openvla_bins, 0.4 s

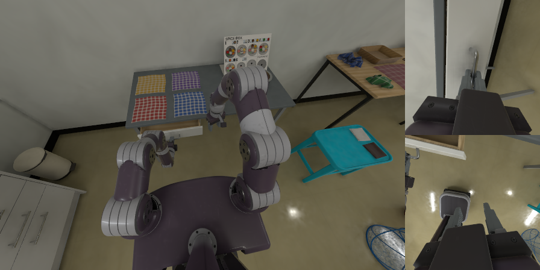R 71 -50 813, 0 52 85, 85 -44 27, 50. L -224 30 1000, -5 -61 79, 3 79 61, 11. Base. Head -10 58. Camera 1587, 0 -53 -85

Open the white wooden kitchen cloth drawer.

128 128 128 128 128 128 135 134 159 108 128 128 128 19 128 128 128 128 128
